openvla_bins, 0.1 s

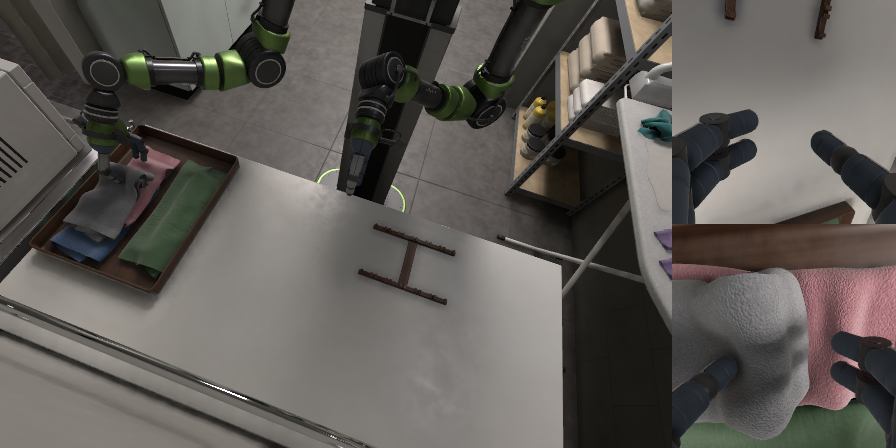R -529 -147 834, -11 51 85, 31 -80 51, 66, tips 0 -42 145, 12 41 147, -12 40 147. L 38 -93 748, -20 79 58, -19 55 -81, 37, tips 0 28 145, 12 -26 147, -12 -26 147. Base. Camera 1628, 9 -48 -87

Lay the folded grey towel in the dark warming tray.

128 126 124 128 128 128 134 128 128 128 128 128 128 128 128 128 128 128 128 128 128 128 75 128 128 128 128 128 128 128 128 128 128 128 128
